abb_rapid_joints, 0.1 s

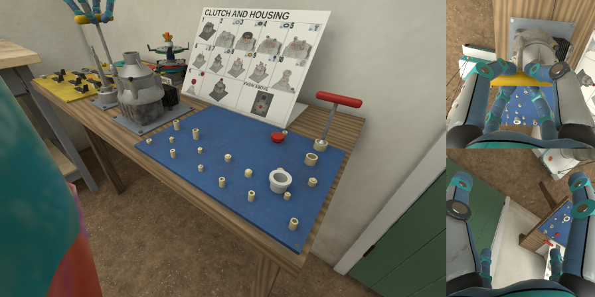R joints 121 70 -77 96 127 -109 -32, 382 -249 1301, 0 0 -100, 0 100 0, 126, tips 0 -73 123, 72 0 123, 0 72 123, -72 0 123. L joints 71 120 -84 98 -71 78 50, 283 641 1056, 0 1 -100, 52 85 1, 18, tips 0 15 122, 16 0 122, 0 -16 122, -16 0 122. Torso joints 481. Base. Head 47 37. Camera 135 63 1088, 54 58 -61, 73 -68 0
T_ROB_R: MoveAbsJ [121.4,70.1,-77.5,95.5,126.6,-109.3,-32.4], vmax, fine, tool0;
T_ROB_R: g_MoveTo 126.1;
T_ROB_R: Set_thumb [0.0,-72.6,123.2];
T_ROB_R: Set_index [72.4,0.0,123.3];
T_ROB_R: Set_middle [0.0,72.4,123.3];
T_ROB_R: Set_ring [-72.4,0.0,123.3];
T_ROB_L: MoveAbsJ [70.6,120.0,-83.8,98.1,-70.5,78.0,50.3], vmax, fine, tool0;
T_ROB_L: g_MoveTo 18.4;
T_ROB_L: Set_thumb [0.0,15.4,122.1];
T_ROB_L: Set_index [15.9,0.0,122.1];
T_ROB_L: Set_middle [0.0,-16.3,122.0];
T_ROB_L: Set_ring [-15.8,0.0,122.0];
Set_torso [481.1];
Set_base [0.0,0.0,0.0];
Set_head [47.2,37.4];

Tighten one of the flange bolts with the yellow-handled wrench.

T_ROB_R: MoveAbsJ [121.4,70.1,-77.5,95.5,126.6,-109.3,-32.3], vmax, fine, tool0;
T_ROB_L: MoveAbsJ [72.1,120.1,-85.2,98.2,-70.8,77.8,22.3], vmax, fine, tool0;
T_ROB_L: g_MoveTo 3.8;
T_ROB_L: Set_thumb [0.0,-2.1,111.9];
T_ROB_L: Set_index [-8.1,6.0,107.1];
T_ROB_L: Set_middle [-1.0,4.7,110.0];
T_ROB_L: Set_ring [8.2,6.0,107.0];
Set_base [-0.3,0.1,0.0];
Set_head [47.1,37.4];
